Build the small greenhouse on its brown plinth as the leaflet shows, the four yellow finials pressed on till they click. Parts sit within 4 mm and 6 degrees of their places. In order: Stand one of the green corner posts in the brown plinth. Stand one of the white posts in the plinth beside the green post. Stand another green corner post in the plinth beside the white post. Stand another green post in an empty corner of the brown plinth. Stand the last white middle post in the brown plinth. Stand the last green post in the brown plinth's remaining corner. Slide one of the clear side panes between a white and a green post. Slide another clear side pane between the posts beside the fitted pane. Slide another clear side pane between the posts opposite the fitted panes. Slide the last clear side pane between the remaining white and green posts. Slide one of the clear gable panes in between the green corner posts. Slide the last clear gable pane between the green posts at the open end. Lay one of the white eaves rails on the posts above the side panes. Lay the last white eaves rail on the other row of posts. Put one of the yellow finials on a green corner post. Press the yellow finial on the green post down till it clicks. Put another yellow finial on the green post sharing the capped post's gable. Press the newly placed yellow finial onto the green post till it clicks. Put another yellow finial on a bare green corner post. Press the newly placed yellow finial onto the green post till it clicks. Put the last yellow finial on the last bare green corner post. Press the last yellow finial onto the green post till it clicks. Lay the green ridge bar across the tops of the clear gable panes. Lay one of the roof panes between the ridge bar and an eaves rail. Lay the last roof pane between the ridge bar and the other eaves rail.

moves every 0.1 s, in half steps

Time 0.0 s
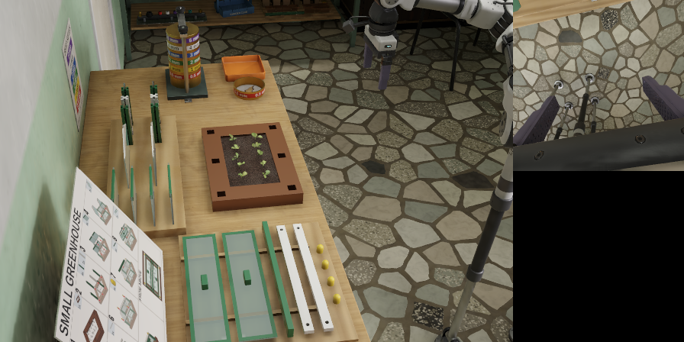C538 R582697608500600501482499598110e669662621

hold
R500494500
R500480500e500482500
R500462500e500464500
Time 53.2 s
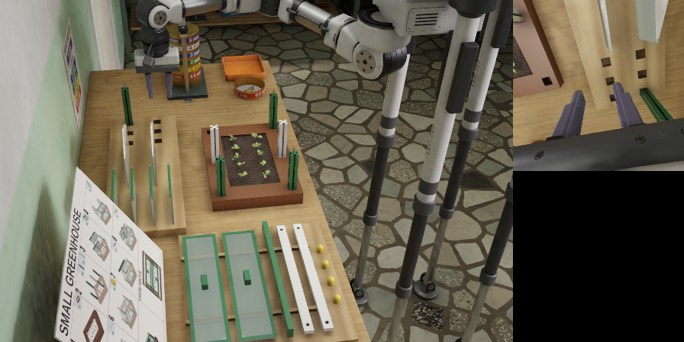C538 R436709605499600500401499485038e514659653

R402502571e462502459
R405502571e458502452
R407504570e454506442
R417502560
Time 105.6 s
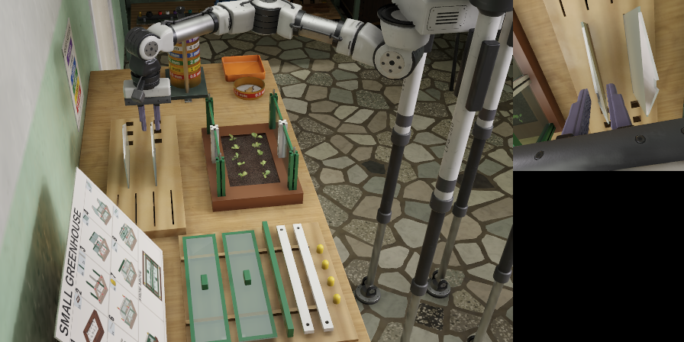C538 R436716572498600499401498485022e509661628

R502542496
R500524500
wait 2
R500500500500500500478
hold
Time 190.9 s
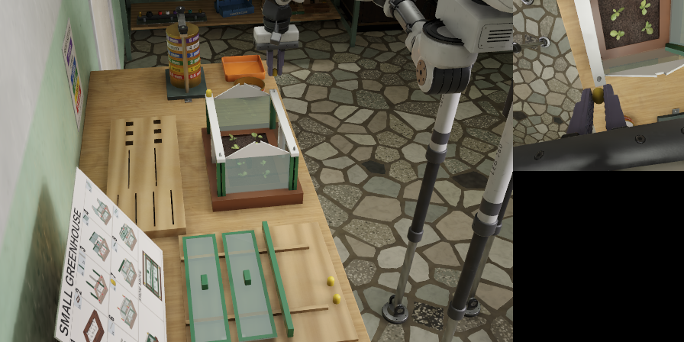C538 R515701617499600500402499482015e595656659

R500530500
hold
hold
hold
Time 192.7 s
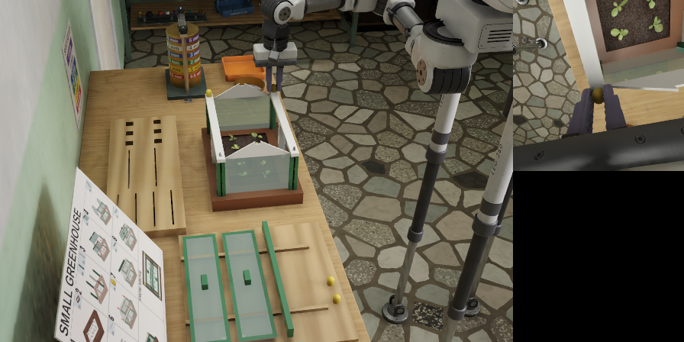C538 R515712617499600501401499485015e595662660

R500504500
hold
hold
R500502500500500500511
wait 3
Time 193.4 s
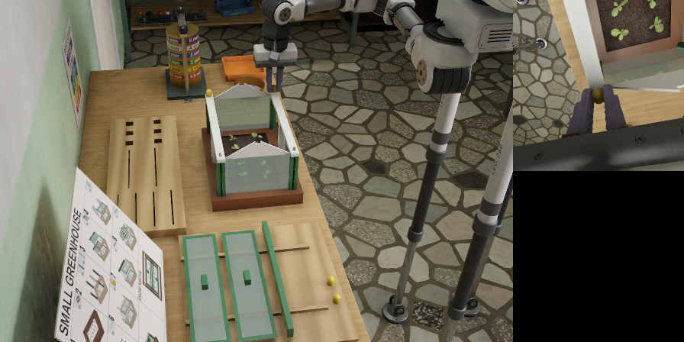C538 R515712617499600501401499485016e595662660

hold
hold
R500494500
R500484500e501486499
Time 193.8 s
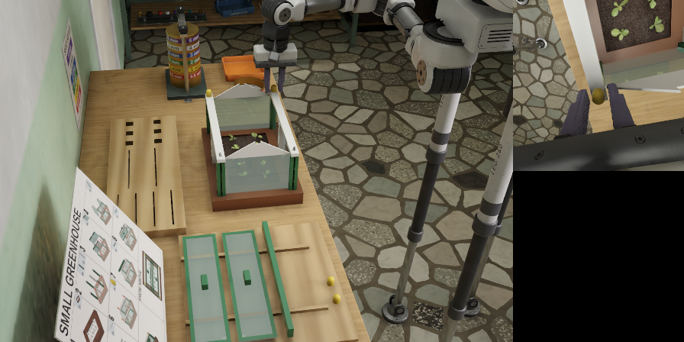C538 R515712617499600501401499485026e595662660

R500474500e501482499
R500472500e501484499
R500480500e503490500
hold
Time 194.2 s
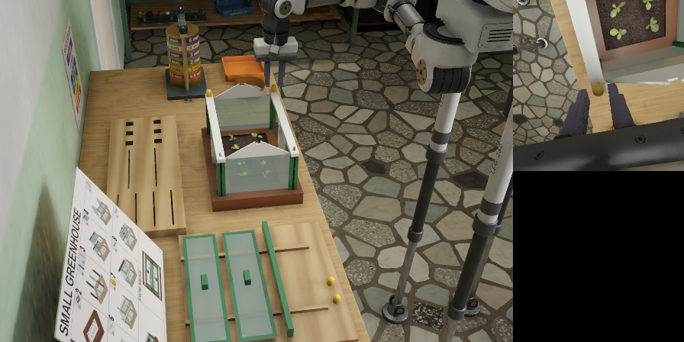C538 R515707617498600501401499485026e595659660

hold
hold
R500500500500500500474
hold
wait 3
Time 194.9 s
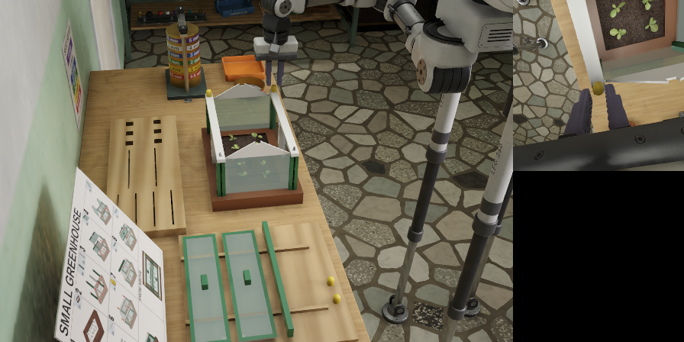C538 R515707617498600501401499485012e595659660

hold
hold
hold
R500504500
R500512500
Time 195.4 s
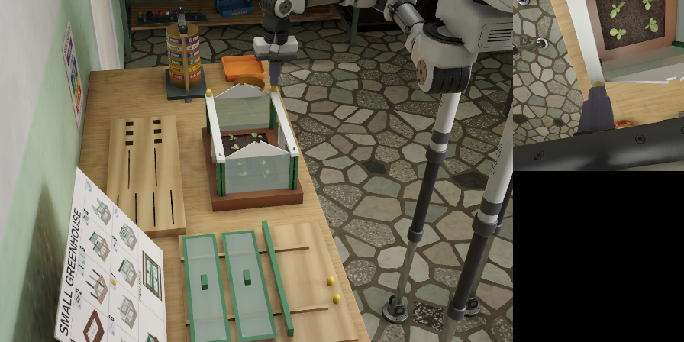C538 R515707617498600501401499485000e595659660

R500520500
R500522500
R500526500499500499500
hold
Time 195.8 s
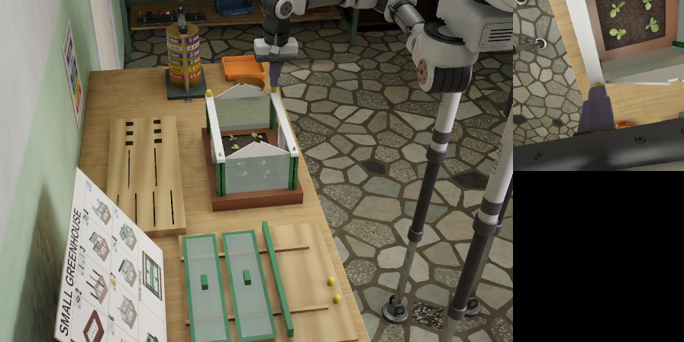C538 R515708617498600501401498485000e595660660

R500524500
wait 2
R500512500
R500500500499500499526
R499498501
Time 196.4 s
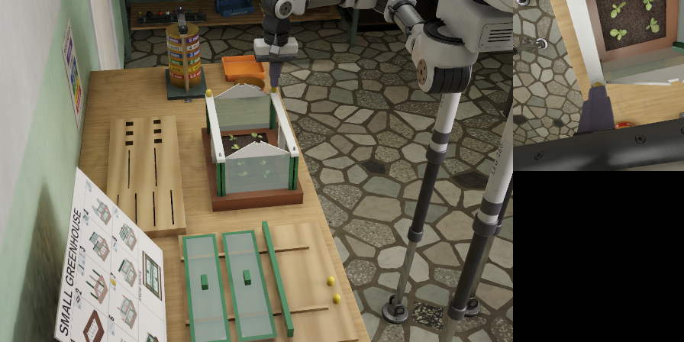C538 R515708617498600500401498485000e595660660

R500498500500500500500
hold
hold
hold
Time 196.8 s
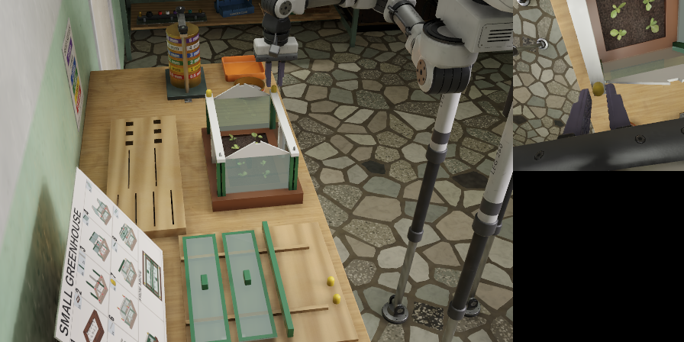C538 R515708617498600500401498485026e595660660

hold
hold
R500502500
R500510500
R500518500
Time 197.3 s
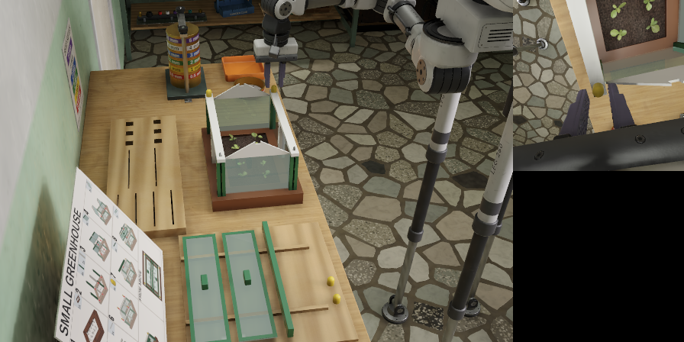C538 R515708617498600500401498485026e595660660

R500522500e500504500
R500520500
R500512500
hold
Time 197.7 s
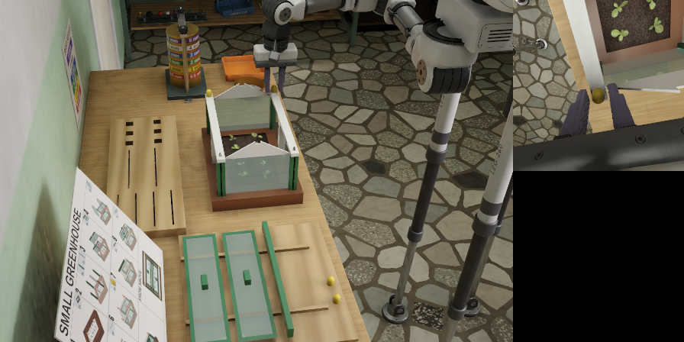C538 R515712617498600500401498485026e595662660

hold
R500500500500500500474
hold
hold
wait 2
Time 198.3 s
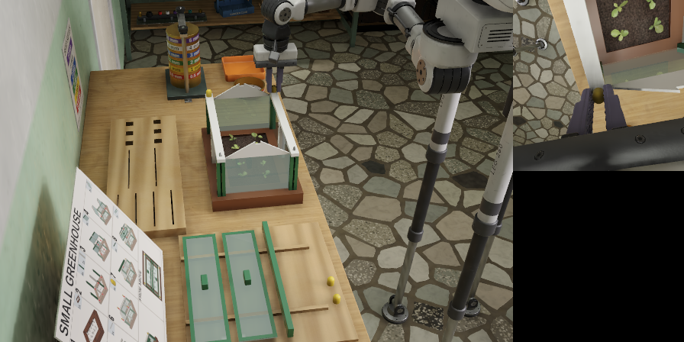C538 R515712617498600500401499485015e595662660

hold
R500500500500500497500
R500498500500500494500
R500496500500500494500
R500496500502500496500
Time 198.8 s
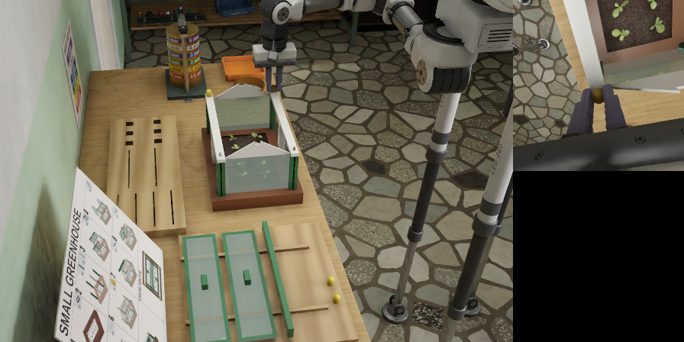C538 R515712617501600500401501485015e594661660

R501498501
hold
hold
hold
R500502500
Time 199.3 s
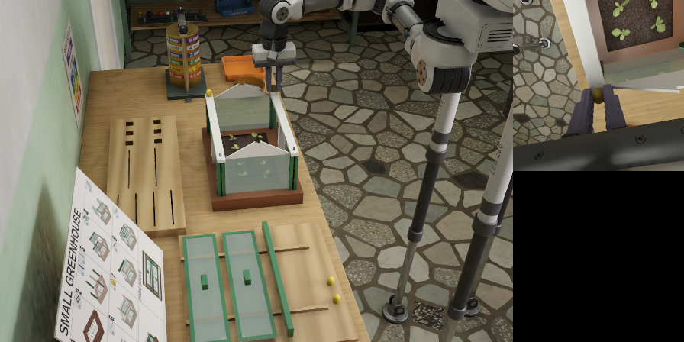C538 R515712617501600501401501485015e594661660

R500504500
hold
R503502500500500500513
hold
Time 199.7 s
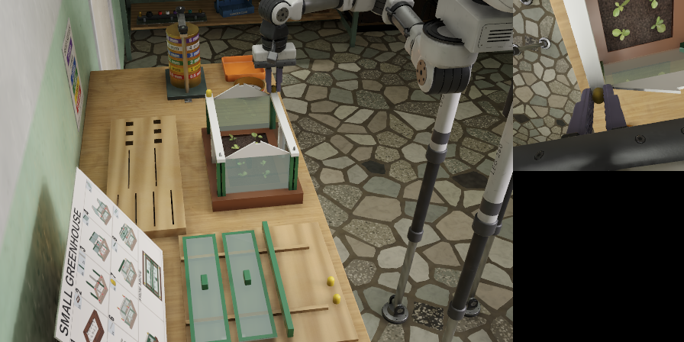C538 R515712617501600501401501485015e594661660

hold
R500502500500500497500
hold
hold
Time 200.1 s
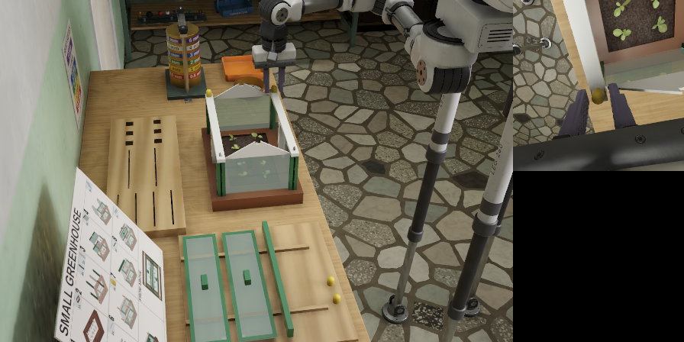C538 R515712617502600501401502485028e594661660

R500496500
R500476500
R499452499
R500428489e496460493
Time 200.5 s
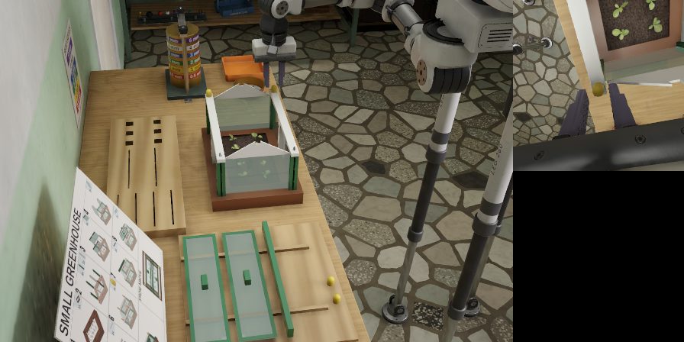C538 R515708617502600501401502485028e593659659

R505420473500500500504e492450488
R512442440e482460487
R518478407e469480487
R520506389497500503500e464492487
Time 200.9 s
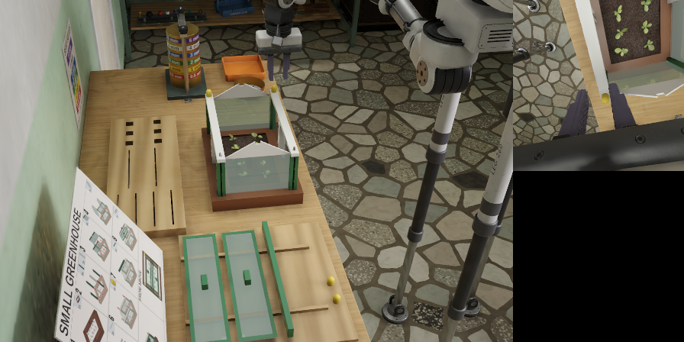C538 R518697603501600501401502485032e590652657

R520514386497500506500e461496487
R520516389497500506500e454494483
R520516389e442490475
R520518389e435484468
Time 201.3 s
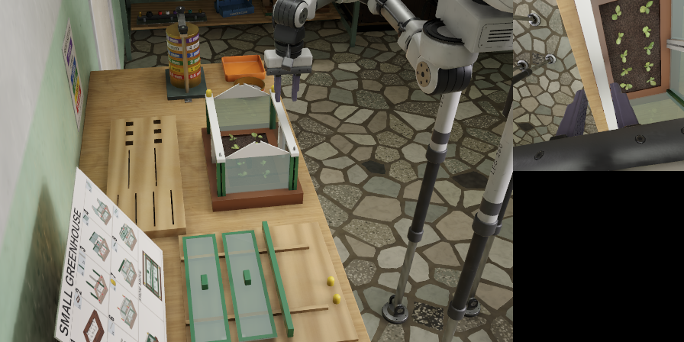C538 R522700581498600499401498485032e580650653

R523516389e428486460
R523516389e424486453
R523516389e423484446
R520516389e420482437
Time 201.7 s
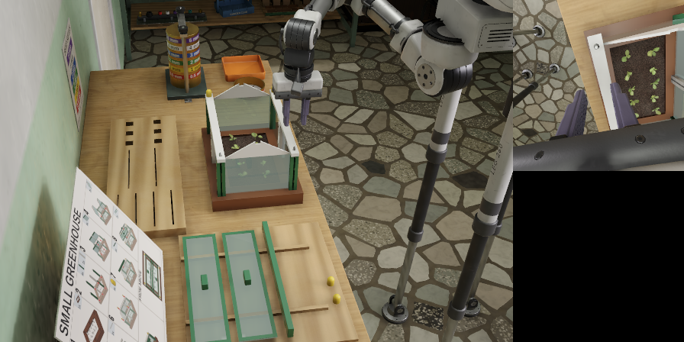C538 R527703558498600499401498485032e565647643

R521516390e421484429
R521516390e423484422
R521516390e426486413
R520516389e429488408
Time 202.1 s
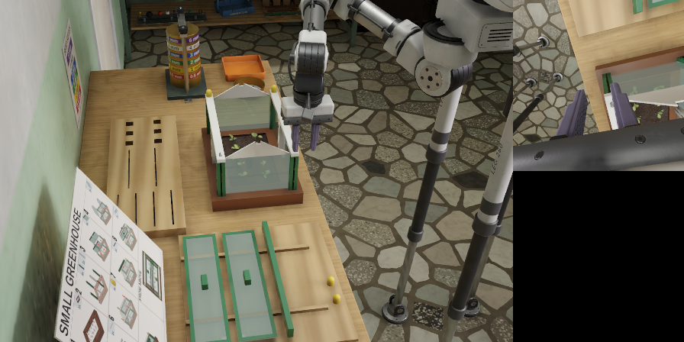C538 R531707536498600499401498485032e550643628

R520516389e426514402
R520516389e428530398
R521518390
R521516390500500500500
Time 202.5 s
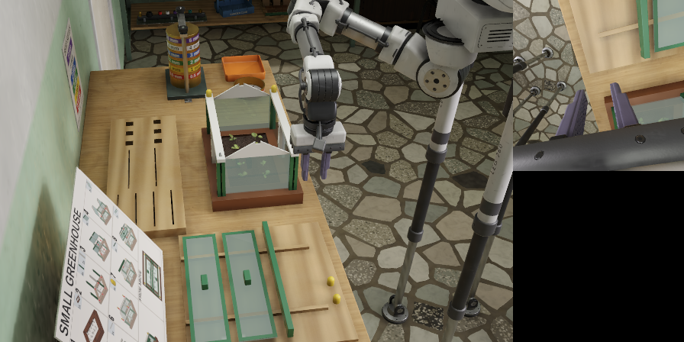C538 R536710513499600499401498485032e535646607

R523516389
R522516388e468504385
R520518389e476504386
R520522392e483510388
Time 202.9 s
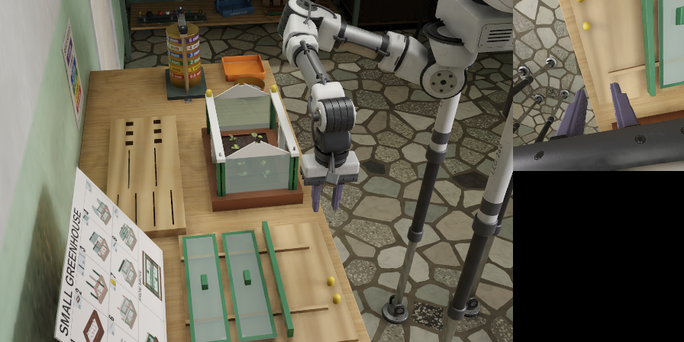C538 R540713491499600499401499485032e529647583

R521532396e489518391
R516554409e494526402
R513574428
R507592458
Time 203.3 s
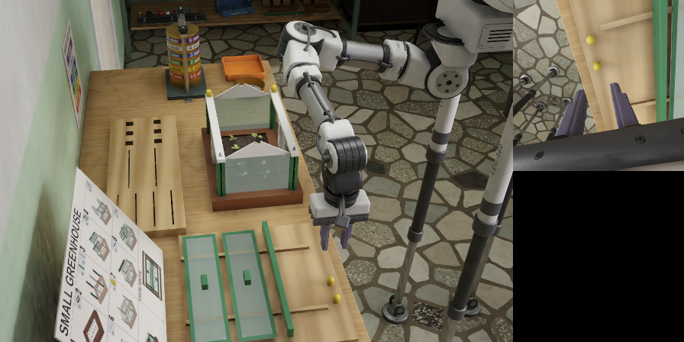C538 R544725474499600499401499485032e527653563

R504598483
R499584499e495540491
R500560503
R500530500
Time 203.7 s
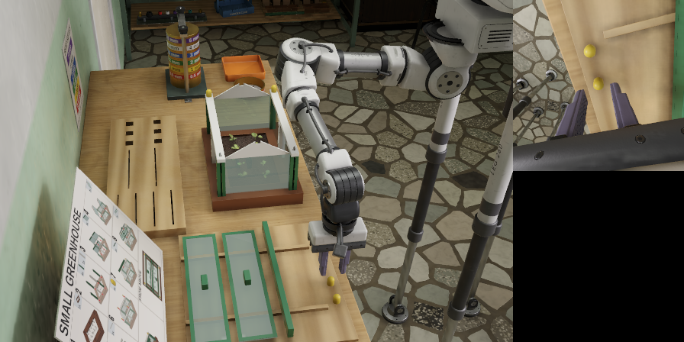C538 R544741473499600499401499485032e526661560

hold
hold
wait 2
R499516501
R499532501
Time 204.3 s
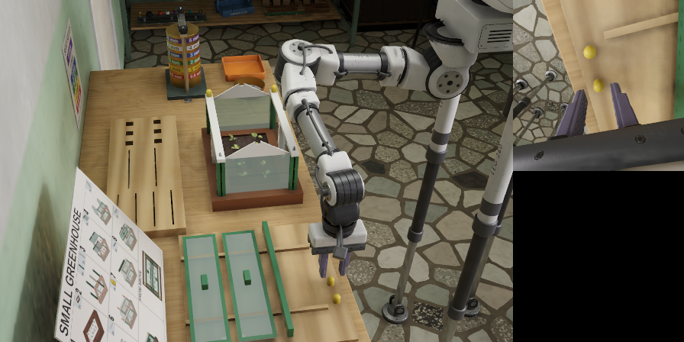C538 R544742473499600499401498485032e526663560

R499540501
R500534500
R500520500
hold
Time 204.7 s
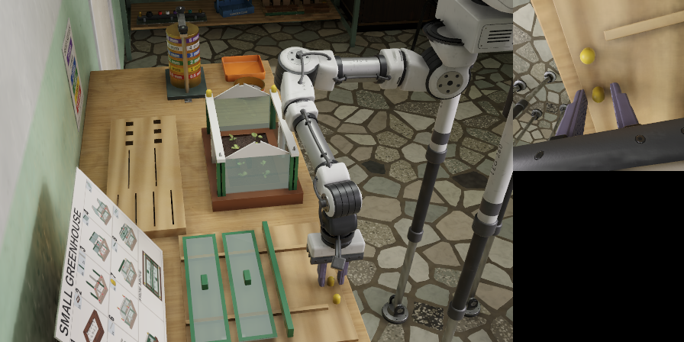C538 R544748473499600499401499485032e525667559

hold
R500500500500500500468
hold
hold
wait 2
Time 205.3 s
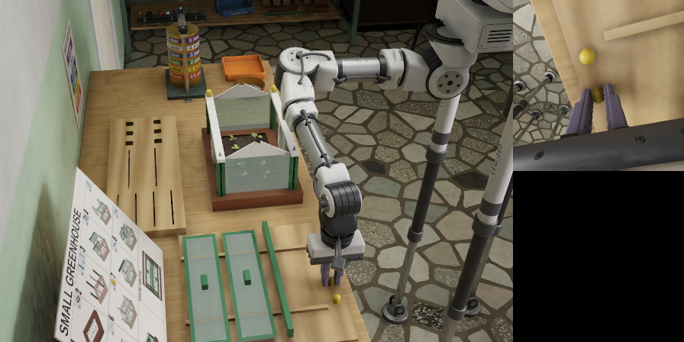C538 R543749473499600499401499485015e525667559

hold
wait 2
R496480504e501482501
R490460512
R469448534500496500500
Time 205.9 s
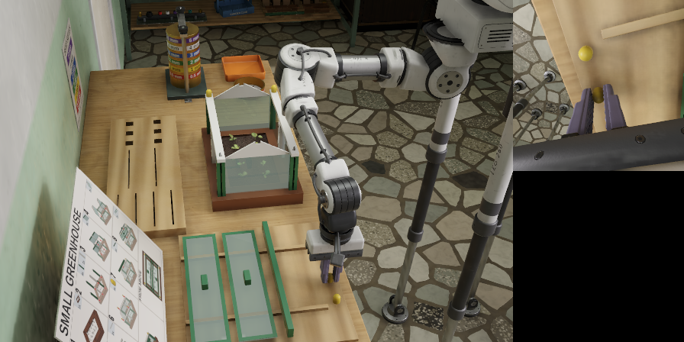C538 R542745474499600499401498485015e525664560

R450450557501494499500
R435450571e501468581
R433448572e505466582
R435448574e509468581
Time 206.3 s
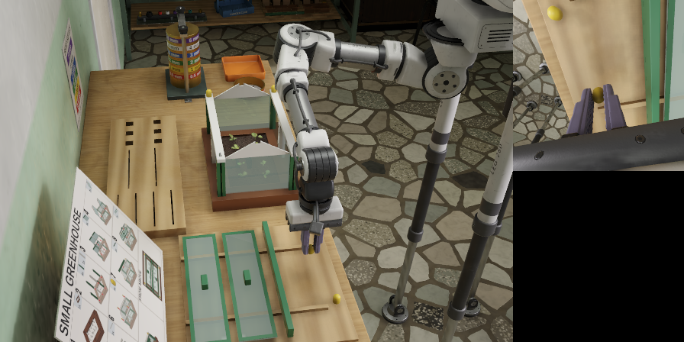C538 R531735486499600499402499482015e525658575

R433450575e512474578
R432452574e515476576
R432450574e517478569
R432450574e520478566
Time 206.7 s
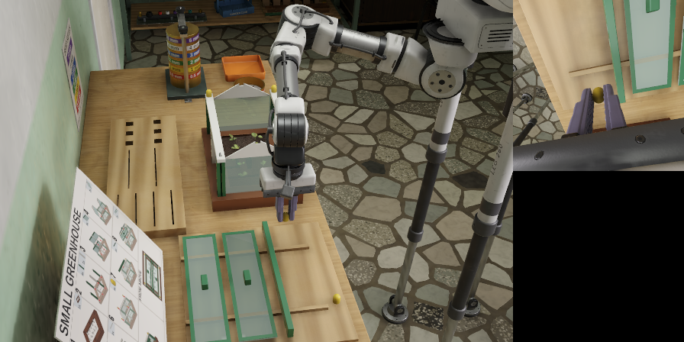C538 R517724501499600499402499482015e528653591

R433450575
R432450574
R432450574
R432450574e522482545
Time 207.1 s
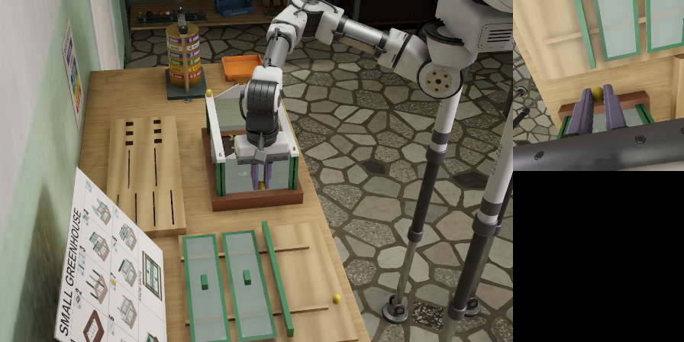C538 R504714516499600499402499482015e532650603

R433450575e522480539
R435450574e521482535
R433452572e517490530
R433458572e515490525
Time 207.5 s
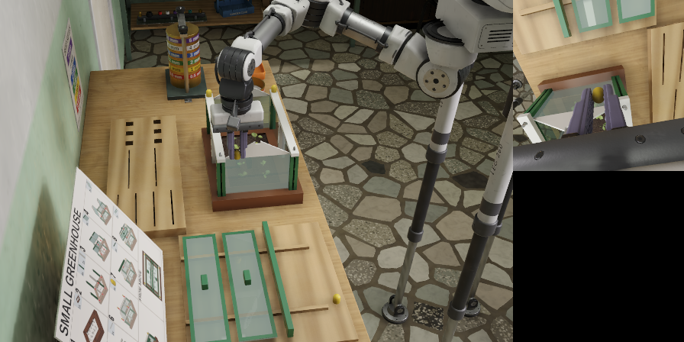C538 R490704531499600499402499482015e536647610

R439468567e512494519
R460498545e507504513
R482524519e501516510
R496526504e498512504
